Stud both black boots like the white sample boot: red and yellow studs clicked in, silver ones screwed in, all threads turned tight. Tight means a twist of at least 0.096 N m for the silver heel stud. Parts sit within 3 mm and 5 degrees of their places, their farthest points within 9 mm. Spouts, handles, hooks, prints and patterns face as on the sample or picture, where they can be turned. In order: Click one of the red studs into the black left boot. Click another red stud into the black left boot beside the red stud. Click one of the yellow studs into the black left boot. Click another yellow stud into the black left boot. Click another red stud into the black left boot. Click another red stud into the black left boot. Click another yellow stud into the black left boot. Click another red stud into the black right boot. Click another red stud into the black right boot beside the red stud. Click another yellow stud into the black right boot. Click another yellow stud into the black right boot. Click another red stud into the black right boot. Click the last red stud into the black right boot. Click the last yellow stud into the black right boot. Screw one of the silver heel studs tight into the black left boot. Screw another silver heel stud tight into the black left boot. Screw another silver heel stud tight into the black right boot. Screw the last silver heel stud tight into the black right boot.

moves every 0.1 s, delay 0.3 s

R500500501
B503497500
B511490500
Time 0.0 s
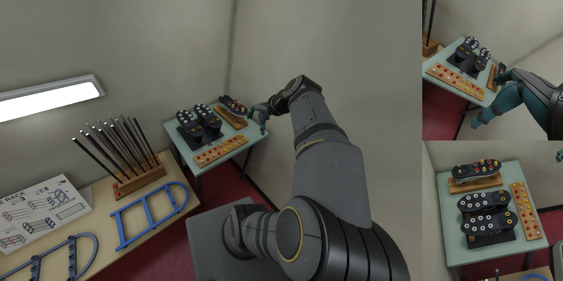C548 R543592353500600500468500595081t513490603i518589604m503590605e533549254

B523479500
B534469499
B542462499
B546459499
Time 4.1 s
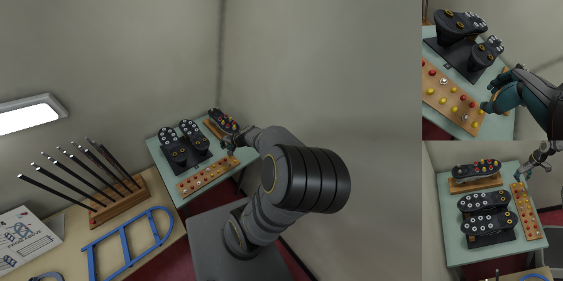C548 R517645358500600499446501584021t513523604i520556605m505556605e528547281

R498524502
R500511501
Rt500499500m500501500
hold
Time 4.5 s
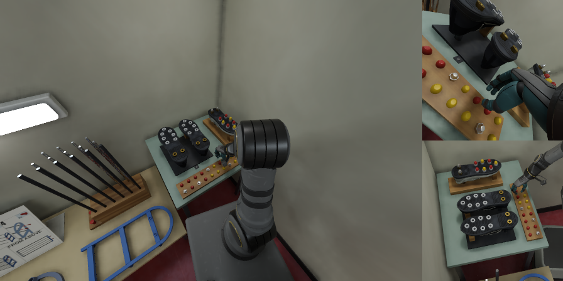C548 R512662359500600499441501580022t513522604i520557605m505557605e521552296

hold
hold
R500507501
R500514500
R500519500
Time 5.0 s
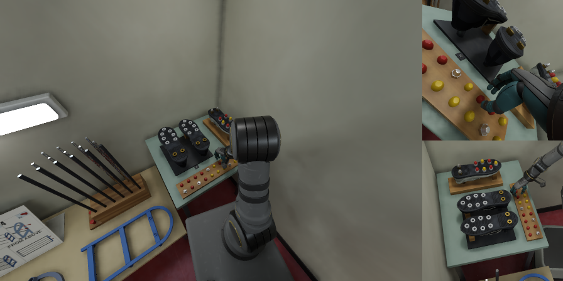C548 R513664359500600500440500580025t513521604i520558605m505558605e521552297

R501517500t500503500i500498500m500497500
R501511501t500505500i500496500m500495500
R500505501i500496500m500495500
Rt500504500i500496500m500495500
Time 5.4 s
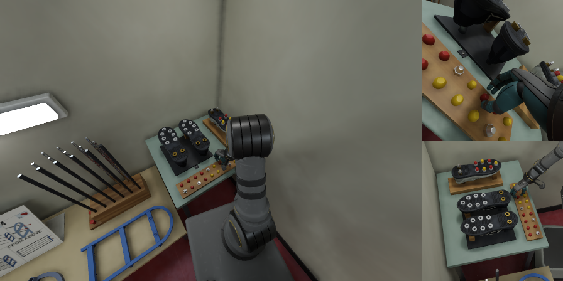C548 R512669359500600500440500580024t513521604i520558605m505558605e519555302

R500500500500499500500t500504500i500496500m500495500
Rt500504500i500496500m500495500
R501500500500500500500t500499500i500495500m500499500
Rt500501500i500498500m500498499
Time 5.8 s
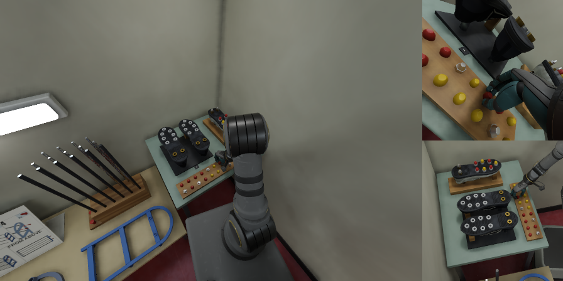C548 R512670359500600500440500580014t513526605i520553605m505552606e519555303

Rt500506498i500499499m500496498
Rt501512497i499497499m500494498
Rt501511497m500495498
Ri499497499
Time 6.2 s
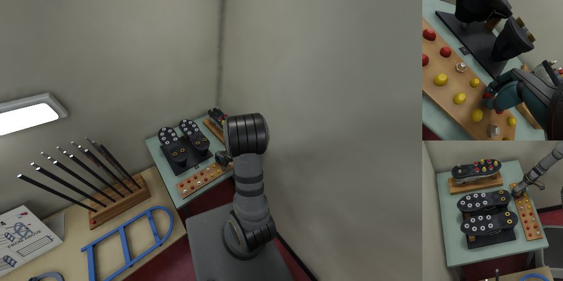C548 R513670359500600500440500580013t513525605i520550606m506551606e519555303

R500498501i499496499m499495498
R500490501
R500478501500499500500
R500461500500497500500
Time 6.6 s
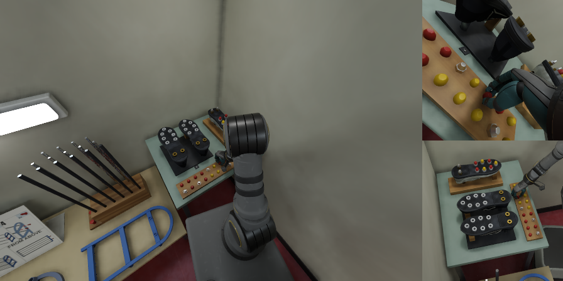C548 R513670359500600500440500580011t513527604i520551605m506550606e519555303

R498448501500495501500
R495438505500494501500
R491436511500493500500t500509497i500496498
R483440521500492499500t500511497i500495498m500494498
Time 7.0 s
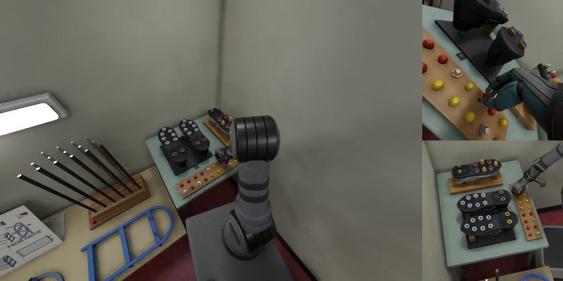C548 R512659359500600500438500578011t513527604i520551606m505550606e523550293

R475448529499492499500t500509497
R466460539499492500500i499496499m500495498
R461471544499493500500
R457481548500493500500
